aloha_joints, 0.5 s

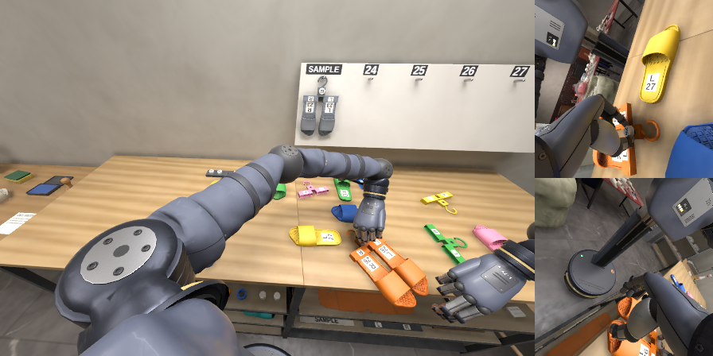R joints 74 33 -74 79 112 -105 -115, 490 -149 75, 4 13 -99, -95 30 0, 59, tips 14 9 124, 23 83 126, 6 84 125, -10 40 66, -21 39 59. L joints 85 13 -103 49 133 -96 -148, 546 55 33, 1 -33 -94, 100 9 -2, 9, tips 15 -28 124, 16 -59 127, 6 -45 65, -10 -42 58, -21 -41 53. Torso joints 674. Base. Head 44 40. Camera 111 59 545, 55 53 -64, 70 -72 0
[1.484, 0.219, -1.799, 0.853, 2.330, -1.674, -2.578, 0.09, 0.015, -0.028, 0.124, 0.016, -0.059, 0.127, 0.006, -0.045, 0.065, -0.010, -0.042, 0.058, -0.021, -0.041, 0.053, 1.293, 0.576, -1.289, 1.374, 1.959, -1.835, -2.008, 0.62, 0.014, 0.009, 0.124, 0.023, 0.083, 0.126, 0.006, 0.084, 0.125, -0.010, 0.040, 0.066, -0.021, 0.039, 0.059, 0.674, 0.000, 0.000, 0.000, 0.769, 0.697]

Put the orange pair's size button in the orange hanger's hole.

[1.510, 0.229, -1.779, 0.873, 2.334, -1.697, -2.550, 0.00, 0.016, -0.035, 0.123, 0.017, -0.051, 0.124, 0.006, -0.045, 0.065, -0.010, -0.042, 0.058, -0.021, -0.041, 0.053, 1.294, 0.575, -1.289, 1.373, 1.960, -1.835, -2.008, 0.62, 0.015, 0.010, 0.124, 0.024, 0.083, 0.126, 0.006, 0.084, 0.125, -0.010, 0.040, 0.065, -0.021, 0.039, 0.059, 0.674, 0.000, 0.000, 0.000, 0.768, 0.697]
